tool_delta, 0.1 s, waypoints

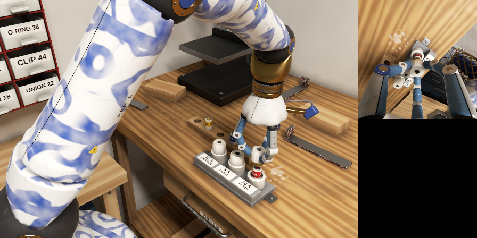R 163 456 586, -1 100 0, -73 -1 -69, 28, tips 0 -22 146, 19 11 146, -19 11 146. Base. Camera 1445, -2 53 85, 100 4 0

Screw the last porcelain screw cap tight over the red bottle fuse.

R500500500500500500486t500507497i492495496m510494495 B500500500
